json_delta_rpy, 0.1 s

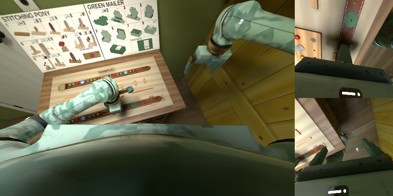R 407 -241 1028, -1 0 -100, 0 -100 0, 110. L 278 150 883, 1 0 -100, -96 -27 -1, 0. Base. Camera 107 -1 1399, 40 0 -91, 0 -100 0

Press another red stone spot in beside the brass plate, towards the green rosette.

{"left": {"position": {"x": 0.0, "y": 0.0, "z": 3.9}}}
